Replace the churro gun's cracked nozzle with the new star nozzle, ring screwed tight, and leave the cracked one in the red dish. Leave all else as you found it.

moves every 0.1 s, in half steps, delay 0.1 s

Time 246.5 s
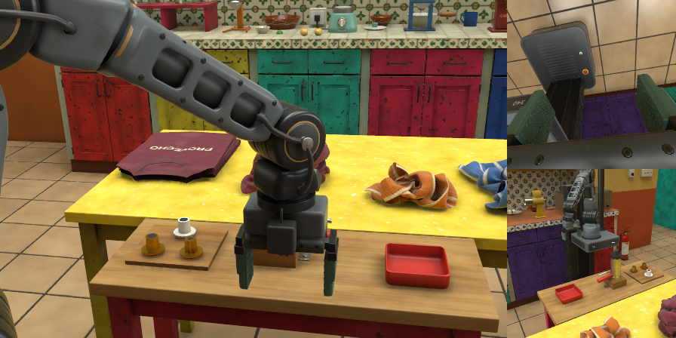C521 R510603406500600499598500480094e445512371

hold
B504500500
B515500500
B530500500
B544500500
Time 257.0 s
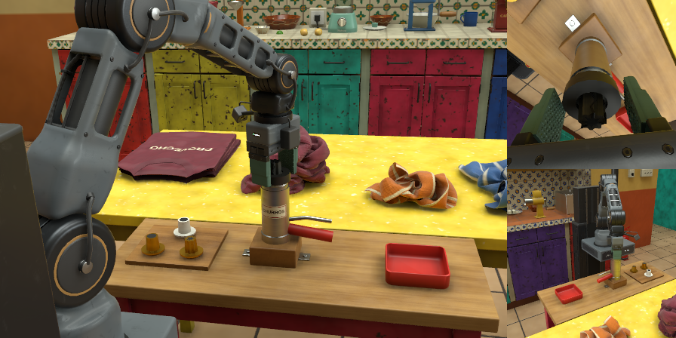C521 R510604500500600500565500576068e462520438

R499500502499606502500
R502500501500606500500
R500500500500606500500
R500500500502606501500
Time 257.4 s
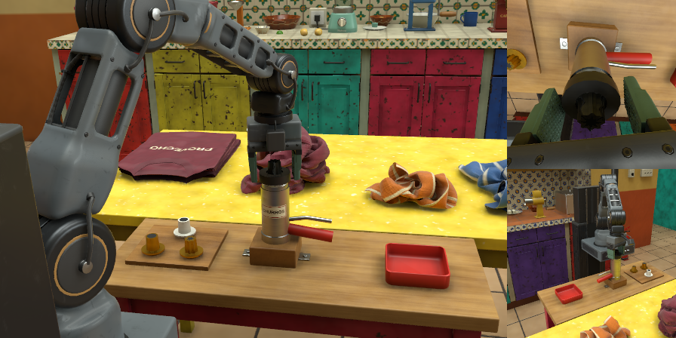C521 R510604500500600500600500496068e462520438

R500500500502606501500
R500498500501606503500
R500500500499608502500
R500500500499606502500
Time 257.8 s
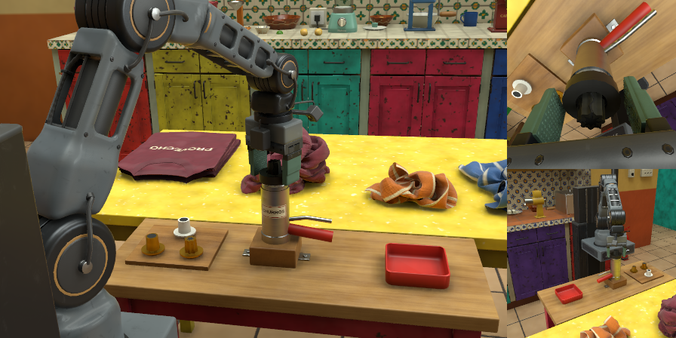C521 R510604500500600500574500432068e462520438

R500500500500606500500
R500500500500606500500
R500500500502606501500
R500500500502606501500
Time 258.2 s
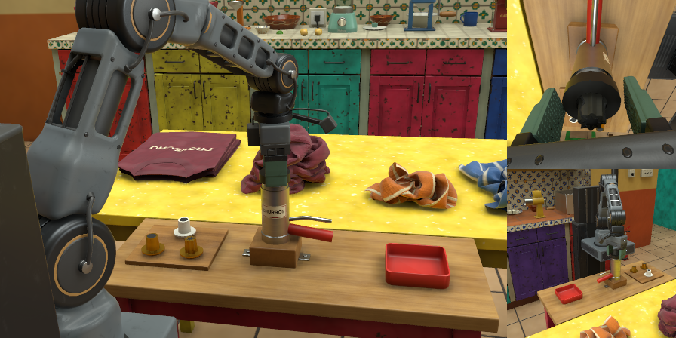C521 R510604500500600500493500400068e462520438

R500500500500606500500
R500500500499606502500
R500500500501606503500
R500500500502606501500
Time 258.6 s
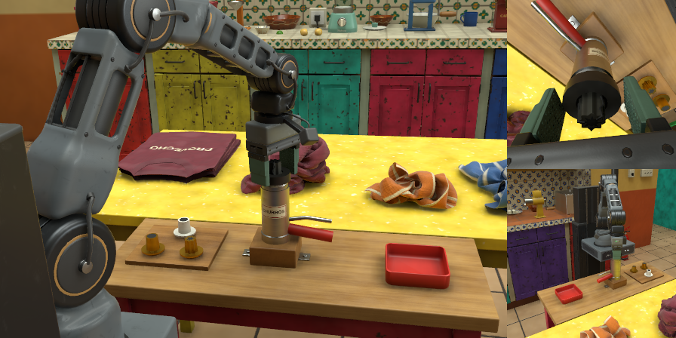C521 R510604500500600500424500435068e462520438

R500500500500604500500
R500500500500570500500
R500500500500530500500
hold
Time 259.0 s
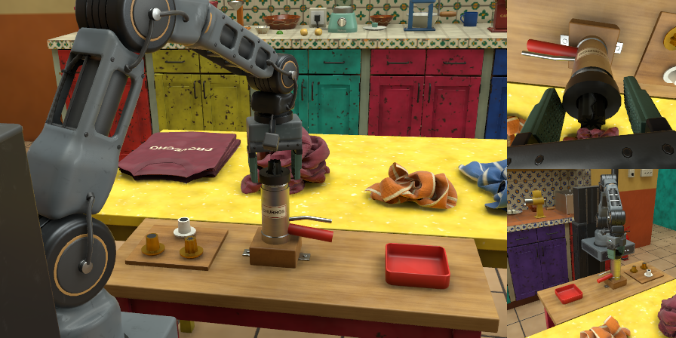C521 R510604500500600500400500491068e462520438

R500500500500498500478
hold
R500500500500500500500
hold
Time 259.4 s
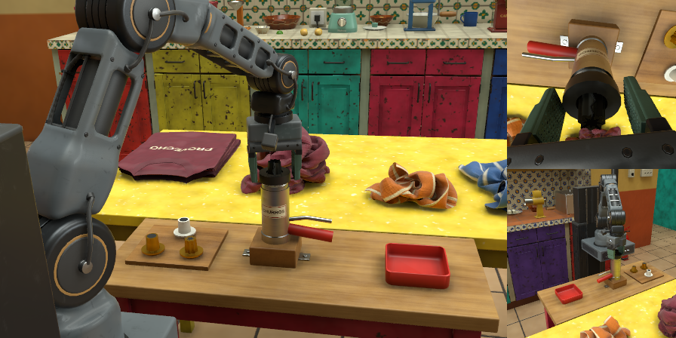C521 R510604500500600500400500491064e462520438

hold
hold
R500500500500496500500
R500500500500464500500
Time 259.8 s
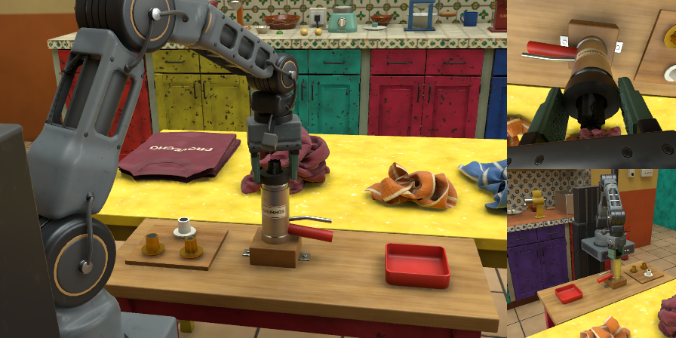C521 R510604500500600500400500491058e462520438

R500500500500422500500
R500498500498400499500
R500498500499396497500
R500498500501392498500
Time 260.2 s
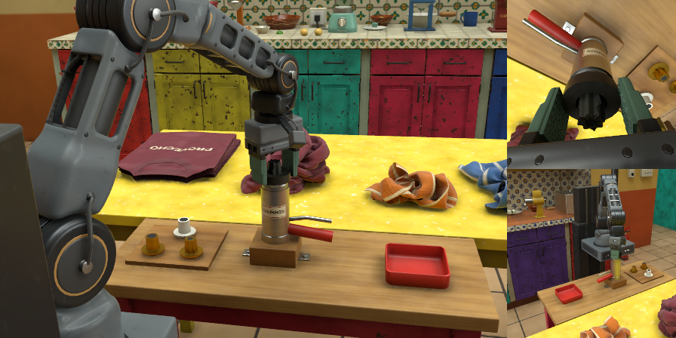C521 R510604500500600500421500439058e462520438

R500498500501392498500
R500498500501392498500
R500498500501394498500
R500498500501394498500
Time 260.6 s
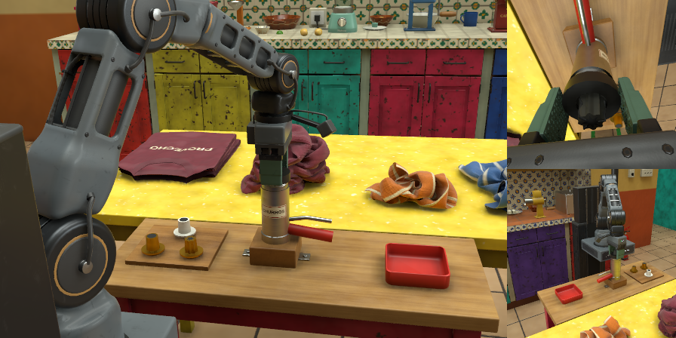C521 R510604500499600500490499401058e462520438

R500498500501394498500
R500498500501392498500
R500498500501392498500
R500498500501394498500
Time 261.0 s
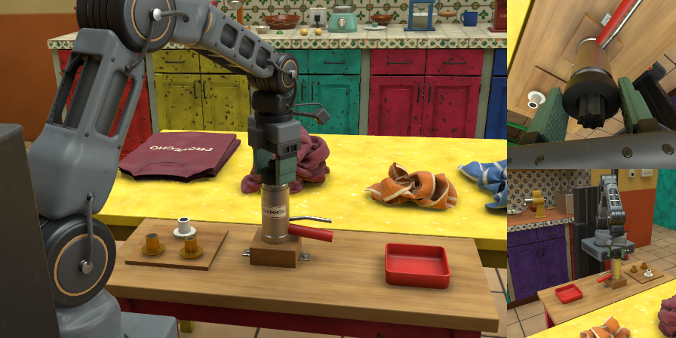C521 R510604500500600499564500423058e462520438

R500498500501394498500
R500498500501394498500
R500498500501392498500
R500498500501392498500
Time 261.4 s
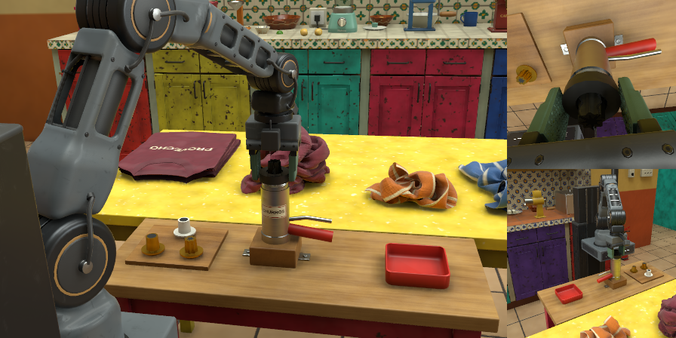C521 R510603500500600499600500492058e462520438

R500498500501394498500
R500498500501394498500
R500498500501394498500
R500498500501392498500
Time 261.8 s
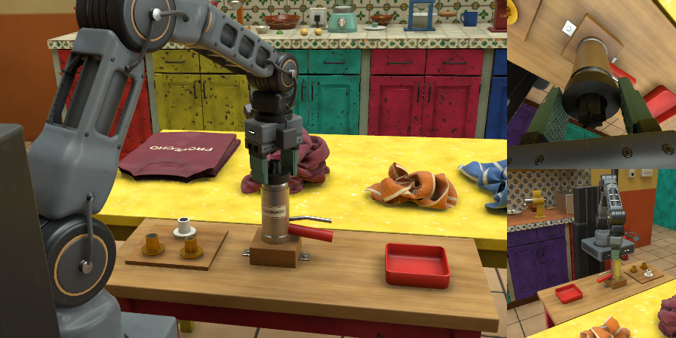C521 R510603500500600499581501558058e462520438

R500498500501394498500
R500498500503392499500
R500498500503396499500
R500500500503430499500
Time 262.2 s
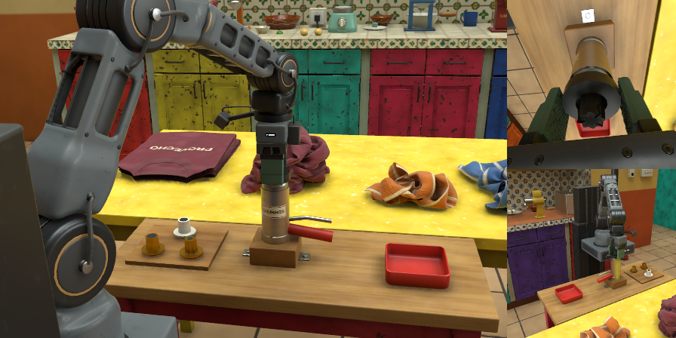C521 R510603500500600499505501600058e462520438

R500500500503472499500
hold
hold
R500500500502500501510
hold
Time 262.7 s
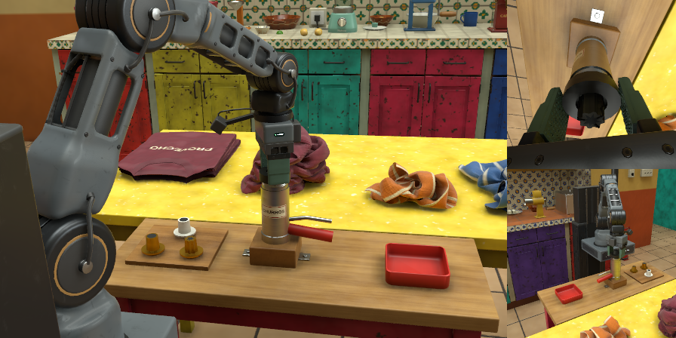C521 R510603500500600499483501598058e462520438

hold
hold
R500500500500518500500
R500500500500558500500
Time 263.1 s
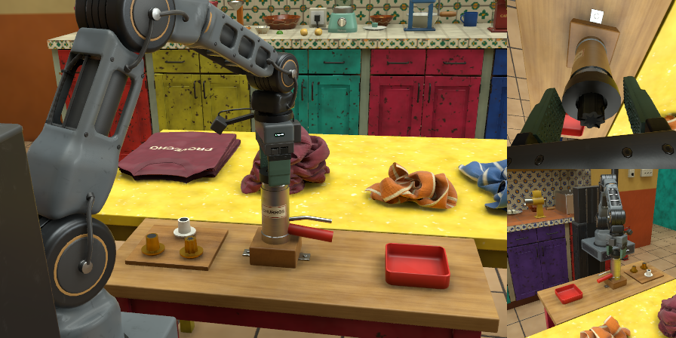C521 R510603500500600500483500598068e462520438

R500500500500592500500
R500500500500604500500
R500500500500606500500
R500500500502606501500
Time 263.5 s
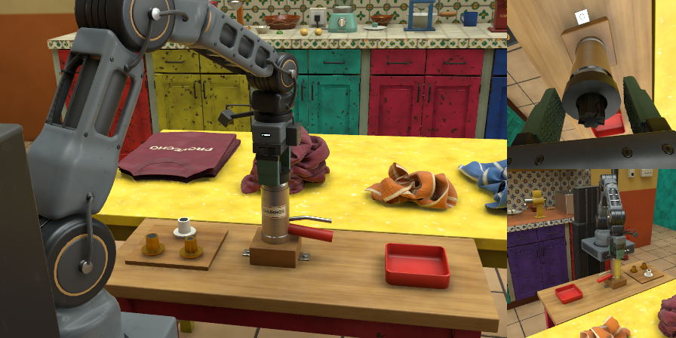C521 R510603500500600500540500592068e462520438

R500500500502608501500
R500498500499608502500
R500500500499606502500
R500500500500606500500
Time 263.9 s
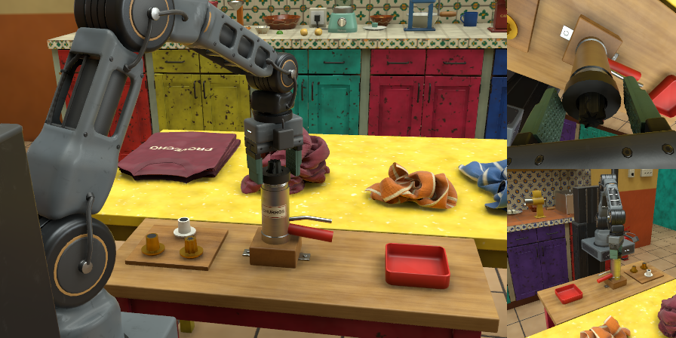C521 R510603500500600500594500535068e462520438

R500500500502606501500
R500500500502606501500
R500500500499606502500
R500500500499606502500
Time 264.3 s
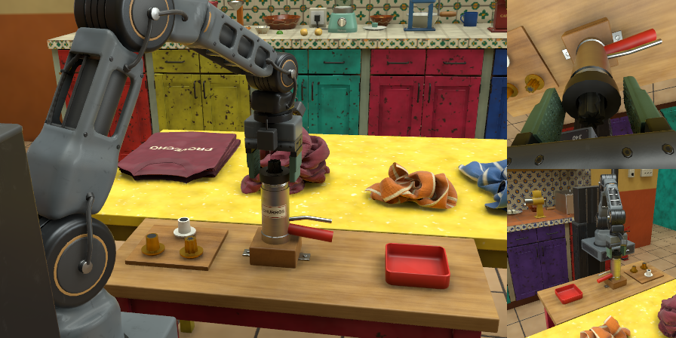C521 R510603500500600500591500457068e462520438

R500500500500606500500
R500500500502606501500
R500500500502606501500
R500500500499606502500
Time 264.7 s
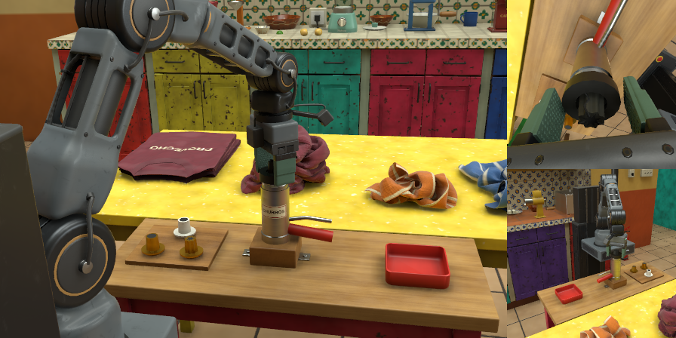C521 R510603500500600500532500405068e462520438

R500500500499606502500
R500500500500606500500
R500500500500606500500
R500498500502608501500
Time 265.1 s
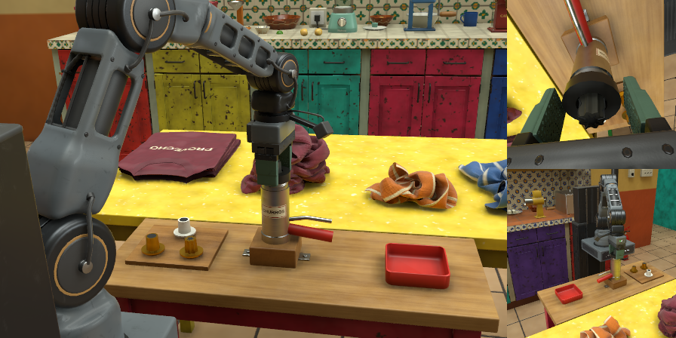C521 R510603500500600500455500411068e462520438

R500500500502604501500
R500500500500606500500
R500500500500590500500
R500500500500548500500
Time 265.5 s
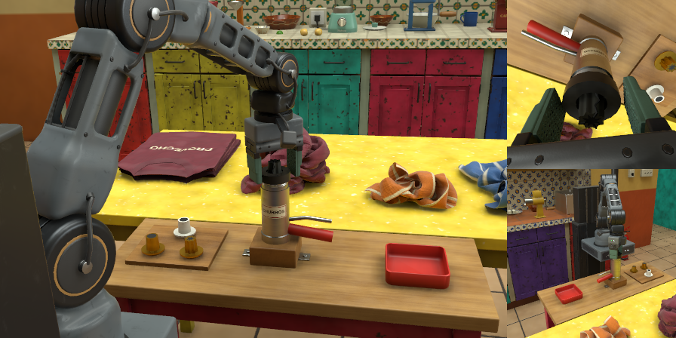C521 R510603500500600500405500470068e462520438

R500500500500516500500
R500500500
R500500500500500500478
hold
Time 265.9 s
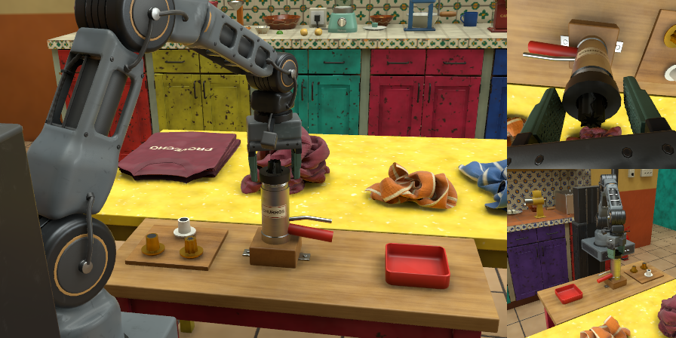C521 R510603500500600500400500492068e462520438

hold
hold
hold
hold
R500500500500482500500
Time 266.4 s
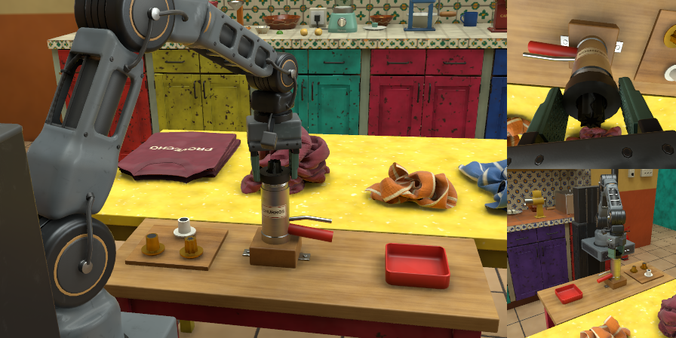C521 R510603500500600500400500492058e462520438

R500500500500442500500
R500500500500408500500
R500500500500396500500
R500500500500394500500
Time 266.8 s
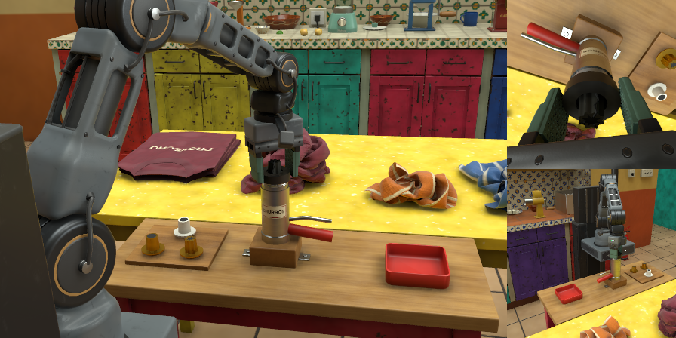C521 R510603500500600500411500455058e462520438

R500500500499394497500
R500500500499394497500
R500500500501392498500
R500500500500392500500
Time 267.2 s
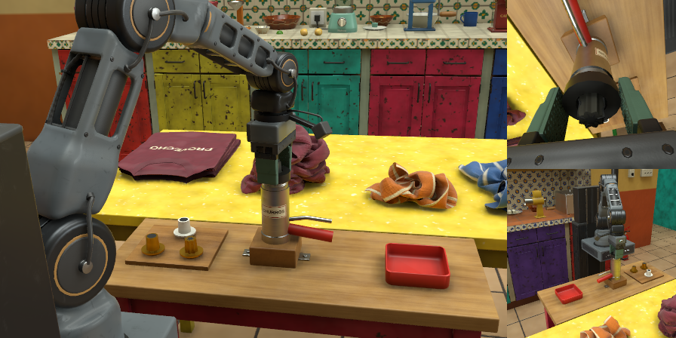C521 R510603500500600500470500405058e462520438

R500500500500392500500
R500500500501394498500
R500500500501394498500
R500500500500392500500
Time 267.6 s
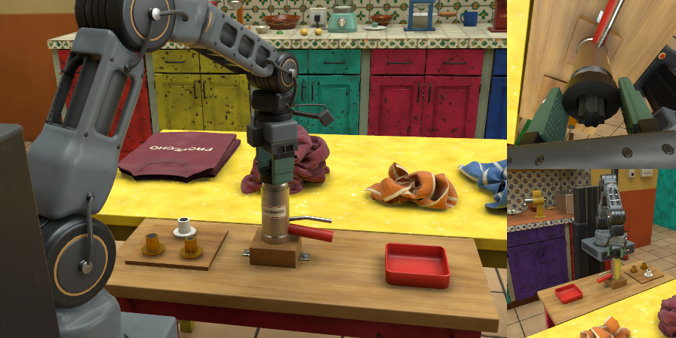C521 R510603500500600500538500408058e462520438

R500500500500394500500
R500500500501394498500
R500500500501394498500
R500500500499394497500
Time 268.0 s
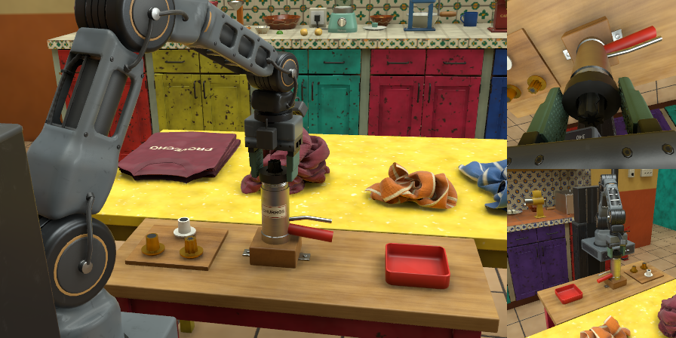C521 R510603500500600500596500473058e462520438

R500500500499392497500
R500500500499394497500
R500500500499392497500
R500500500499394497500
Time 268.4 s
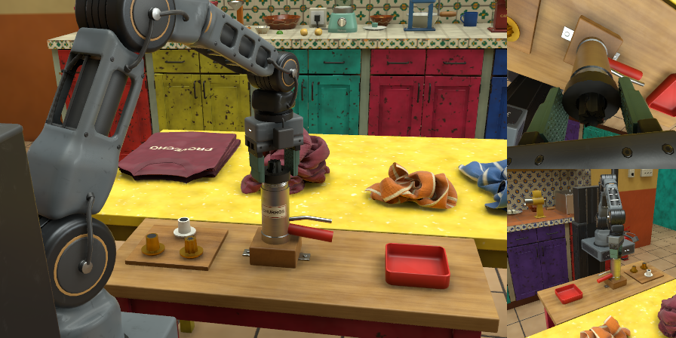C521 R510603500499600500586501551058e462520438

R500500500502394496500
R500500500501394498500
R500498500501394498500
R500498500503412499500
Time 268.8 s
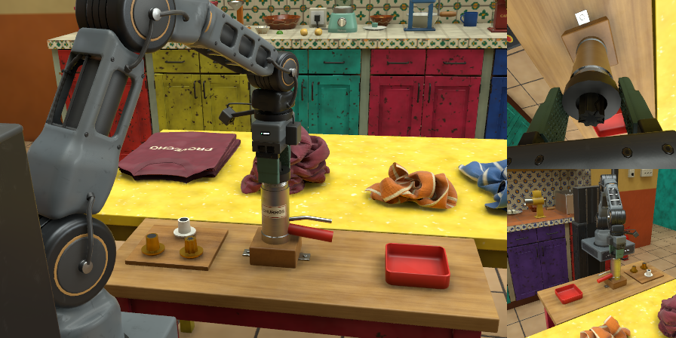C521 R510603500499600499524501597058e462520438

R500500500503450499500
R500500500503486499500
hold
R500500500503500499500
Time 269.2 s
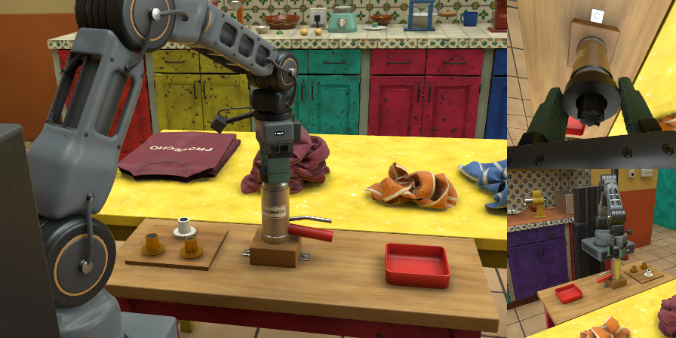C521 R510603500500600499483501599058e462520438

R500500500503500499510
hold
hold
hold
hold
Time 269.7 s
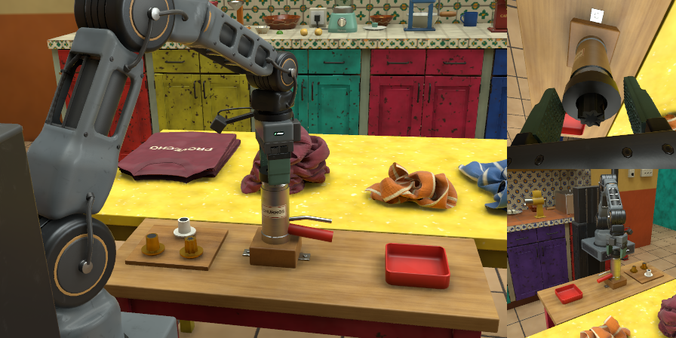C521 R510603500500600500483500599068e462520438

hold
R500500500500516500500
R500500500500558500500
R500500500499592502500
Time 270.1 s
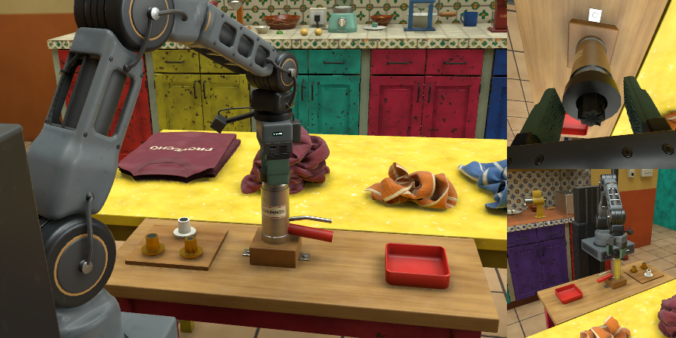C521 R510603500500600500494500600068e462520438

R500500500501604503500
R500500500500606500500
R500498500500606500500
R500500500500606500500
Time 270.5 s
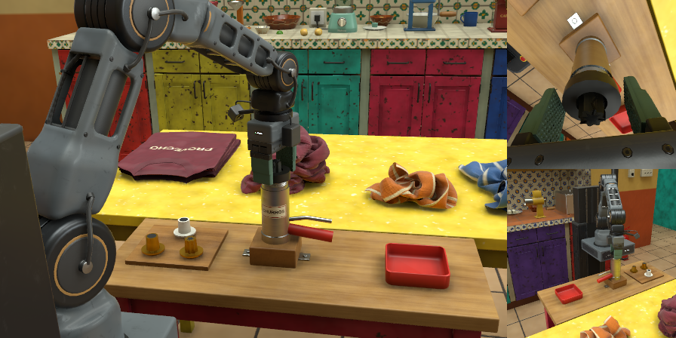C521 R510603500500600500565500576068e462520438

R500500500502606501500
R500500500501608503500
R500500500499606502500
R500500500499608502500
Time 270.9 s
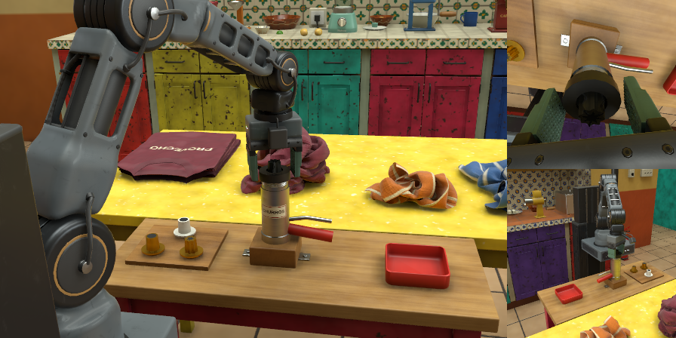C521 R510603500500600500600500506068e462520438

R500500500500606500500
R500500500500608500500
R500500500502606501500
R500500500502606501500
